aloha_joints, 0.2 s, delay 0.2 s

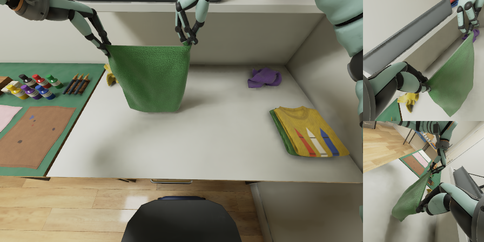R joints 111 48 -52 82 141 -98 12, 542 -20 1076, -1 -1 -100, 13 99 -1, 0, tips 7 43 101, 16 26 98, 3 48 107. L joints 99 86 -51 113 117 -80 69, 542 192 1059, 1 -26 -97, -96 25 -8, 0, tips 12 -34 106, 19 -43 106, 3 -42 106. Torso joints 132. Base. Head 0 41. Camera 221 1 1222, 53 0 -85, 0 -100 0
[1.733, 1.496, -0.898, 1.969, 2.044, -1.395, 1.205, 0.00, 0.012, -0.034, 0.106, 0.019, -0.043, 0.106, 0.003, -0.042, 0.106, 1.931, 0.842, -0.905, 1.433, 2.461, -1.717, 0.211, 0.00, 0.007, 0.043, 0.101, 0.016, 0.026, 0.098, 0.003, 0.048, 0.107, 0.132, 0.000, 0.000, 0.000, 0.001, 0.722]

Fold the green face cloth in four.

[1.640, 1.577, -0.867, 1.911, 2.099, -1.342, 1.014, 0.00, 0.015, -0.059, 0.095, 0.016, -0.026, 0.099, 0.004, -0.035, 0.102, 1.963, 0.702, -0.918, 1.303, 2.422, -1.709, 0.163, 0.00, 0.019, 0.075, 0.078, 0.015, 0.016, 0.090, 0.004, 0.027, 0.096, 0.132, 0.000, 0.000, 0.000, 0.000, 0.722]
